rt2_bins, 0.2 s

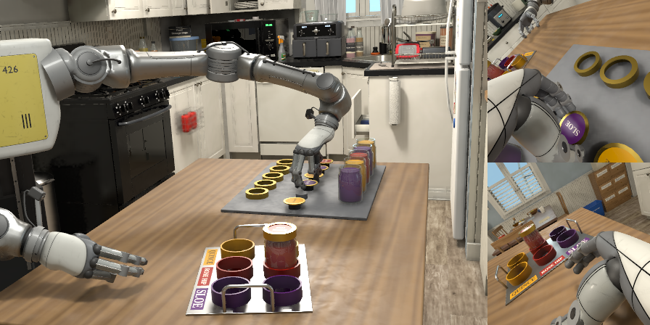R 624 99 44, -12 88 -47, 99 13 0, 76, tips 11 5 134, 25 97 135, 7 97 135, -11 43 71. L 434 693 33, 1 -2 -100, -24 97 -2, 49, tips 13 -18 134, 26 -82 135, 7 -83 136, -11 -44 67. Base. Camera 1614 -246 484, -82 51 -25, 54 84 -6

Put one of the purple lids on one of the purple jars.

0 128 128 128 128 128 128 69 128 128 128 128 128 128 128 128 128 128 128 128 129 128 136 128 128 128 172 128 128 128 128 128 128 128 128 128 128 128 128 128 128 128
